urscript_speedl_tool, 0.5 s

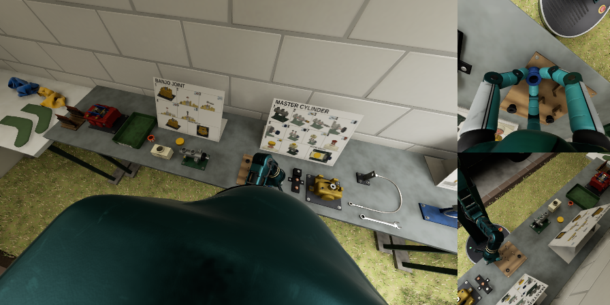R 202 772 243, 0 100 -1, -98 0 21, 21, tips 0 -19 152, 17 10 152, -16 9 152. Base. Camera 801, 0 87 49, 100 0 0

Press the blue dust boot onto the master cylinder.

speedl(in_tool([-0.008, 0.039, -0.137, -0.18, -0.11, -0.10]), a=5)
rq_move(247)
set_thumb([0.000, 0.000, 0.000])
set_index([0.000, 0.000, 0.000])
set_middle([0.000, 0.001, 0.002])
set_base([0.000, 0.000, 0.000])
